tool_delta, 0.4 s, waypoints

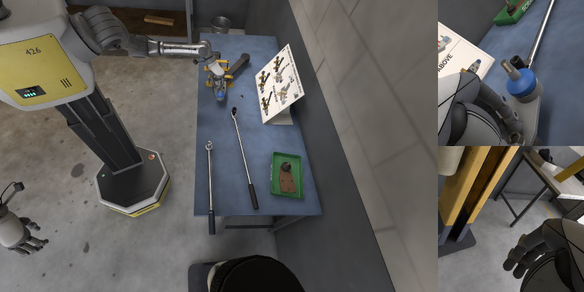R -578 831 89, 0 100 0, 60 0 -80, 43, tips 14 21 134, 25 81 135, 7 80 136, -11 81 131. L 44 930 967, 0 100 1, -80 -1 60, 8, tips 17 -39 133, 26 -66 135, 6 -61 134, -11 -45 61. Base. Camera 1025, 6 87 50, 100 -7 0

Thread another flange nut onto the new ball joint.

R500501500500500500501t500499500m500501500r500500500 L501498500501501607492t499488496i498509497m500504498r500500499 B500500500
